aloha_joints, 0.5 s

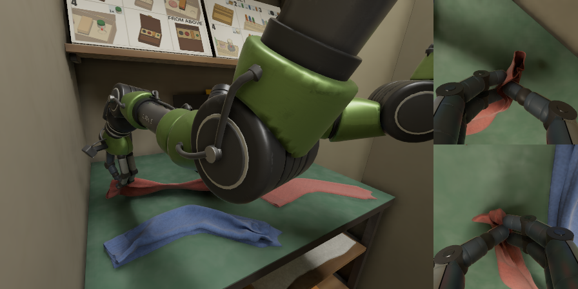R joints -42 26 67 -41 -90 -94, 536 89 71, 2 -2 -100, -71 71 -2, 0, tips 0 -5 140, 12 5 143, -12 7 144. L joints 12 18 78 -14 -57 -159, 637 363 71, 3 1 -100, 87 50 3, 0, tips 0 5 140, 12 -7 143, -12 -7 144. Torso joints 694. Base. Camera 76 388 355, 82 -48 -31, -49 -87 4
[0.208, 0.318, 1.368, -0.247, -0.995, -2.767, 0.00, 0.000, 0.005, 0.140, 0.012, -0.007, 0.143, -0.012, -0.007, 0.144, -0.737, 0.447, 1.175, -0.722, -1.575, -1.641, 0.00, 0.000, -0.005, 0.140, 0.012, 0.005, 0.143, -0.012, 0.007, 0.144, 0.694, 0.000, 0.000, 0.000]

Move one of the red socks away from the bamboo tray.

[0.200, 0.345, 1.410, -0.242, -1.066, -2.778, 0.00, 0.000, -0.011, 0.131, 0.012, 0.007, 0.137, -0.012, 0.007, 0.137, -0.722, 0.463, 1.230, -0.723, -1.619, -1.699, 0.00, 0.000, 0.011, 0.131, 0.012, -0.007, 0.137, -0.012, -0.008, 0.137, 0.694, 0.000, 0.000, 0.000]
